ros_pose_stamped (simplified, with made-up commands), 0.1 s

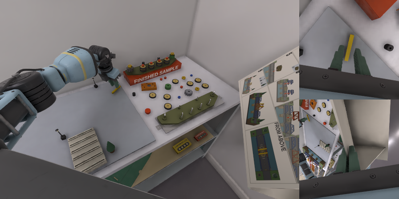R 479 -365 1256, 5 51 -86, -7 -86 -51, 3. L 667 365 903, 21 -6 -98, -25 -97 1, 23. Base. Head 15 46. Camera 138 21 1403, 67 18 -72, 26 -97 0
right_pose: {position: {x: 0.4794, y: -0.3651, z: 1.2557}, orientation: {x: -0.963, y: 0.043, z: -0.017, w: 0.265}}
right_gripper: {position: 0.0027}
left_pose: {position: {x: 0.6667, y: 0.3648, z: 0.9028}, orientation: {x: 0.986, y: -0.125, z: 0.106, w: 0.017}}
left_gripper: {position: 0.0233}
base: {forward: 0.0000, left: 0.0000, turn_left: 0.000}
head: {pan: 0.262, tilt: 0.803}

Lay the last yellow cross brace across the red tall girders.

right_pose: {position: {x: 0.4793, y: -0.3650, z: 1.2563}, orientation: {x: -0.963, y: 0.043, z: -0.017, w: 0.266}}
right_gripper: {position: 0.0033}
left_pose: {position: {x: 0.6662, y: 0.3642, z: 0.8921}, orientation: {x: 0.986, y: -0.125, z: 0.106, w: 0.017}}
base: {forward: -0.0001, left: 0.0000, turn_left: 0.000}
